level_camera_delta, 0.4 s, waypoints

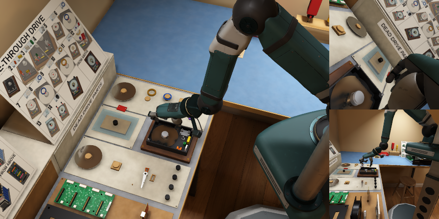R 1 1067 779, -11 97 21, -95 -16 25, 41, tips 15 4 125, 16 77 109, 6 43 74. Base. Camera 1145, 0 79 62, 100 0 0

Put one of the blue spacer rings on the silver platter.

R496512546490516496487t501513484i500498499m500500500 B500500500
